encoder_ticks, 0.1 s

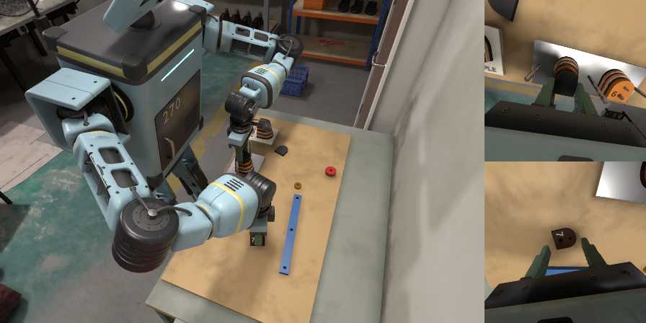R joints 96 39 -115 108 -102 65 -128, 402 -184 58, 1 1 -100, -34 94 0, 59. L joints 85 25 -101 129 69 -86 -74, 256 62 102, 0 0 -100, 0 -100 0, 40. Torso joints 508. Base. Camera 546 -603 840, -27 62 -73, 93 37 -4
3145,2490,739,3274,888,2783,596,59,3011,2328,904,3515,2829,1072,1210,40,508,0,0,2048

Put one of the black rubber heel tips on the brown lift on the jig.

3145,2490,739,3274,888,2783,595,59,3010,2323,900,3512,2827,1069,1208,37,508,0,0,2048
